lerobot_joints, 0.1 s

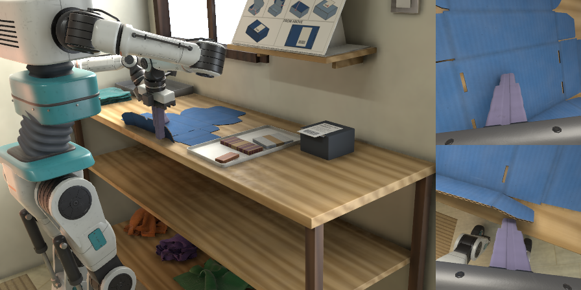R joints 70 36 -96 123 62 -75 85, 342 -71 833, 9 15 -98, 9 -99 -15, 0. L joints 39 40 -53 96 73 -66 37, 480 98 817, 13 -53 -84, -6 -85 53, 0. Torso joints 391. Base. Camera -541 -1432 1350, 60 73 -33, 75 -65 -6
{"right_j1.pos": 70.0, "right_j2.pos": 36.1, "right_j3.pos": -95.7, "right_j4.pos": 122.9, "right_j5.pos": 61.7, "right_j6.pos": -75.5, "right_j7.pos": 84.9, "right_grip.pos": 0, "left_j1.pos": 39.1, "left_j2.pos": 39.6, "left_j3.pos": -52.7, "left_j4.pos": 95.6, "left_j5.pos": 73.3, "left_j6.pos": -65.6, "left_j7.pos": 37.2, "left_grip.pos": 0, "t1.pos": 390.5, "forward.pos": 0.0, "left.pos": 0.0, "turn_left.pos": 0.0}

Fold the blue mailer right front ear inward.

{"right_j1.pos": 68.7, "right_j2.pos": 37.1, "right_j3.pos": -94.4, "right_j4.pos": 118.8, "right_j5.pos": 62.4, "right_j6.pos": -74.2, "right_j7.pos": 87.2, "right_grip.pos": 0, "left_j1.pos": 38.4, "left_j2.pos": 38.8, "left_j3.pos": -54.1, "left_j4.pos": 93.7, "left_j5.pos": 71.7, "left_j6.pos": -65.6, "left_j7.pos": 36.8, "left_grip.pos": 0, "t1.pos": 389.3, "forward.pos": 0.1, "left.pos": 0.1, "turn_left.pos": 0.0}
